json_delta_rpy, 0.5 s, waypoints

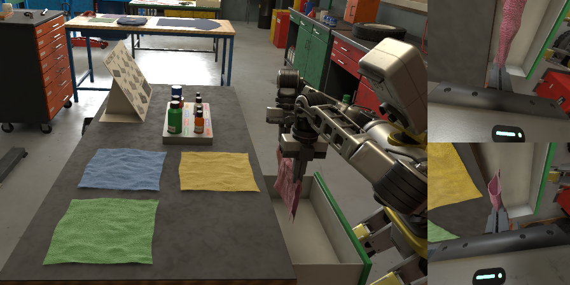R 379 -76 963, 1 31 -95, -100 2 0, 2. L 382 96 960, 0 1 -100, -100 2 0, 2. Base. Camera 685 892 1474, -8 -89 -46, -100 6 6

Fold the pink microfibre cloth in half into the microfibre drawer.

{"right": {"position": {"x": 0.2, "y": -0.3, "z": -1.0}, "rotation": {"roll": 0.0, "pitch": 0.0, "yaw": 0.2}, "grip": 0.03}, "left": {"position": {"x": 0.4, "y": -1.1, "z": 0.7}, "rotation": {"roll": -0.1, "pitch": 0.1, "yaw": -0.1}, "grip": 0.03}, "base": {"forward": -0.3, "left": 0.1, "turn_left": 0.0}}
